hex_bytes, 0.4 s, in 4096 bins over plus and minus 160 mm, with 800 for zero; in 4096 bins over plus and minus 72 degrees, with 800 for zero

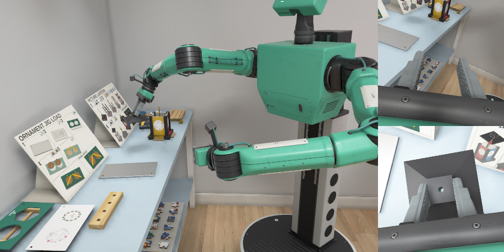R -286 442 1506, -51 83 -21, -38 0 92, 33. L 26 406 936, -27 20 94, 96 -1 28, 47. Base. Camera 637, -2 33 94, 100 5 0

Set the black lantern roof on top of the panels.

821A3241871A805958FFF80080080080080080093A800800800
